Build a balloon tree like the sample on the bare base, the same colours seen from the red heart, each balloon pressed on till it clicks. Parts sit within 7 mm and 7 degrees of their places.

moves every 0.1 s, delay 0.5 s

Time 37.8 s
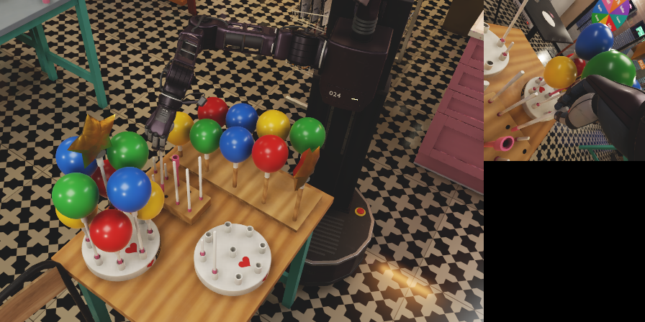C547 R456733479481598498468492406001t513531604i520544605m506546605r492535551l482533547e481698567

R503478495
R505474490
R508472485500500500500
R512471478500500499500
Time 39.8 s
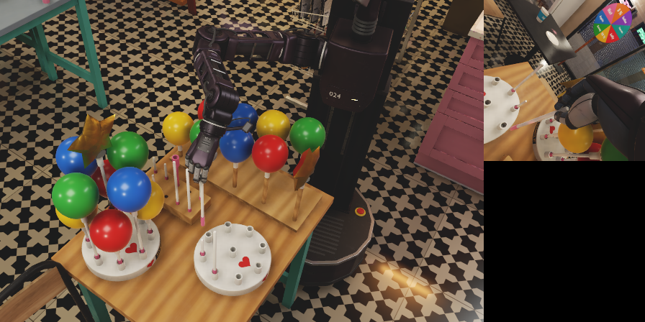C547 R487723442484599496468491406001t513531604i520544605m506546605r492535551l482533547e488687533

hold
hold
R501501499
R500503498
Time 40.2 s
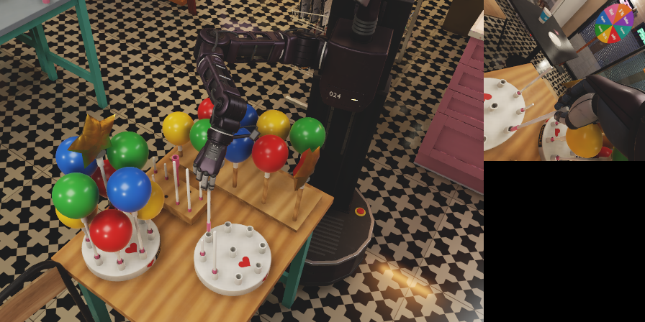C547 R491727441485599496468492406001t513531604i520544605m506546605r492535551l482533547e489687531

R499506498
R499508499
R500512499
R500514500
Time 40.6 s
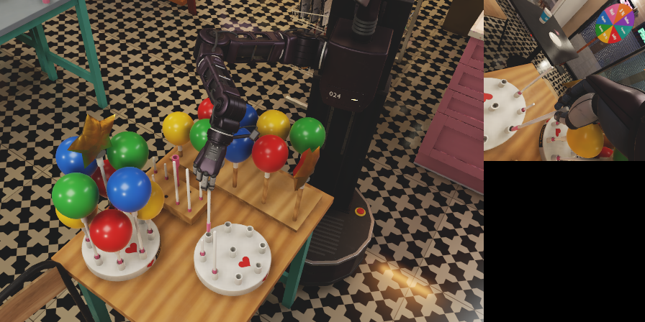C547 R491727441485599496468492406001t513531604i520544605m506546605r492535551l482533547e489687531

R501509500
R501503501
hold
hold
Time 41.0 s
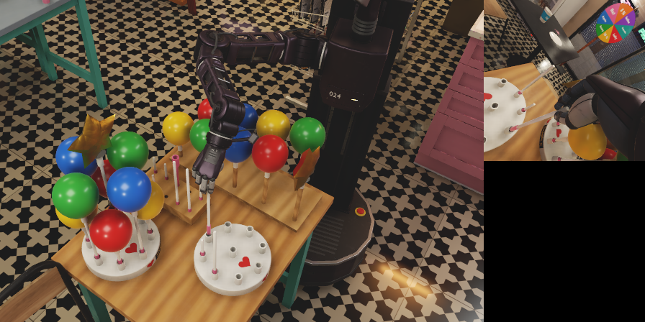C547 R490729440485599496468492406001t513531604i520544605m506546605r492535551l482533547e489688530

hold
hold
R501503501499500500500
R501506502
